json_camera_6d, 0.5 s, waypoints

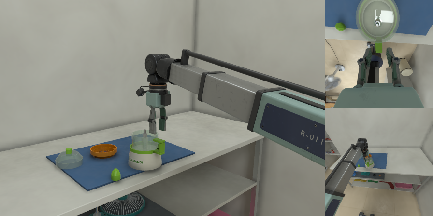R -16 72 1006, -1 98 21, 66 -16 74, 40. Base. Camera 446, 1 -98 -21
{"arm": {"position": [-0.016, 0.072, 1.006], "rotation": [-0.752, -0.148, 0.643, 0.659, -0.156, 0.735], "gripper": 0.040}, "base": [0.000, 0.000, 0.000]}

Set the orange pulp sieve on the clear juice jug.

{"arm": {"position": [-0.110, 0.056, 1.087], "rotation": [-0.752, -0.147, 0.643, 0.659, -0.156, 0.735], "gripper": 0.028}, "base": [0.000, 0.000, 0.000]}
